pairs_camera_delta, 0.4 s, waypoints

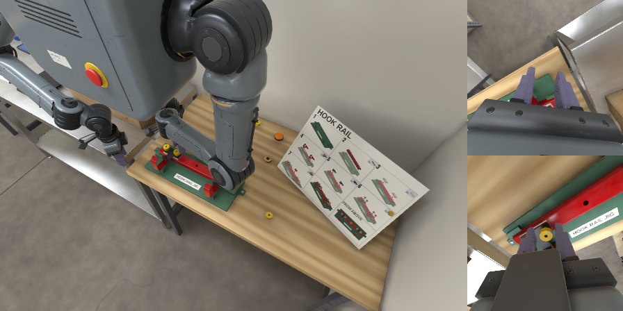R -217 -35 1050, 1 59 81, 59 65 -48, 35. L -414 7 978, 1 59 81, -32 -77 56, 36. Base. Camera 917, -1 -59 -81

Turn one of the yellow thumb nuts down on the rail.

R: position x=+102 y=-55 z=+29 rotation rx=-0.1 ry=-4.4 rz=-6.0 | L: position x=+94 y=-58 z=+38 rotation rx=-0.4 ry=-8.2 rz=-11.3
